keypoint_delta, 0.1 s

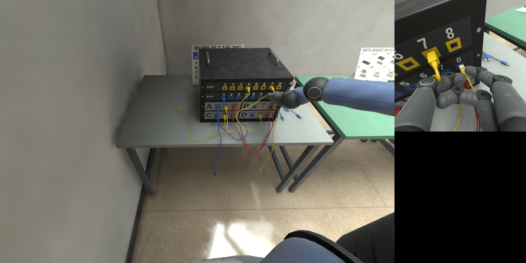R 438 568 788, 18 57 80, 89 25 -38, 0, tips 0 1 166, 15 19 176, -15 -24 119. Base. Head -14 46. Camera 1574, 0 72 69, 100 0 0

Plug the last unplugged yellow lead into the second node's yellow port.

R503502500498501500498501500t500483506i500513501m500499499 B500500500 E500500
